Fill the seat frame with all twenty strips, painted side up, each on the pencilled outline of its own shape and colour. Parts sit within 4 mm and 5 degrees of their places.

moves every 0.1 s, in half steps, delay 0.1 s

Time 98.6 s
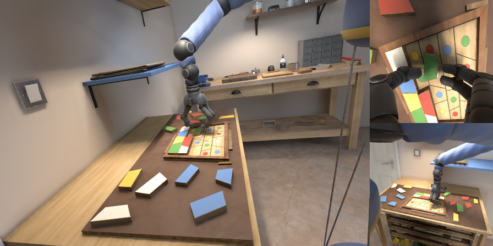C519 R505582471500600500590500456039t500468659i515530660m485530660e562440545

R504504500
R504510502
R504516500
R502516498
R502508498
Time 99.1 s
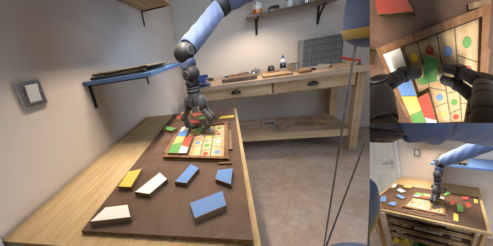C519 R505585471500600500590500456039t500468659i515530660m485530660e561442544

hold
hold
Rt500505500i500496500m500496500
Rt500513500i500488500m500488500
Rt500509500i500492500m500491500
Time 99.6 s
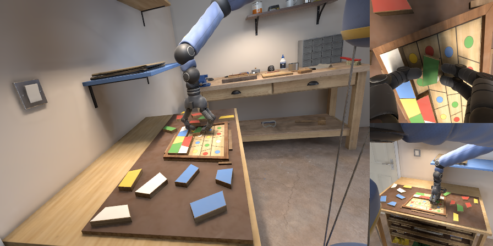C519 R505586471500600500590500456031t500473659i515526660m485526660e561442544

Rt500500499i500499499m500499499
Rt500502497i500498498m500499498
Rt500505496i500497497m500497497
hold
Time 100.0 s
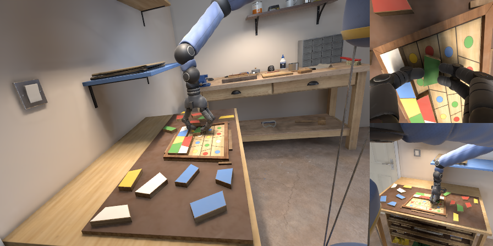C519 R505586471500600500590500456028t500474658i515524660m485525660e561442544

Rt500506498i500495499m500496499
R502494498m500495499
R502488498
R502482498t500506497
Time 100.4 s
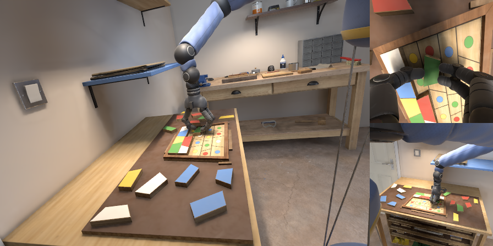C519 R505585471500600500590500456028t500474659i515524660m485525660e562441545

R502474498
R498468496500496500500
R489468489500490500500
R479474483500482500500e481488487
